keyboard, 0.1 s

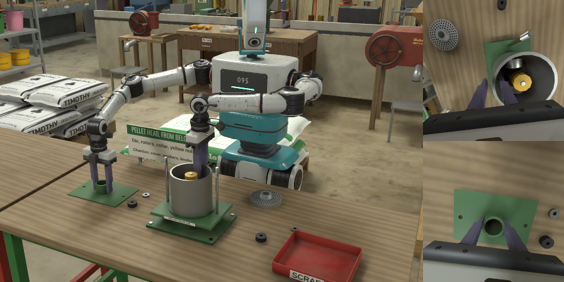R -439 857 1666, 0 100 0, 89 0 -45, 56. L -43 715 1499, -1 100 1, -45 0 -90, 34. Base. Camera 879, 0 37 93, 100 1 0

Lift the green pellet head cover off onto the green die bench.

R> z18 L> x32
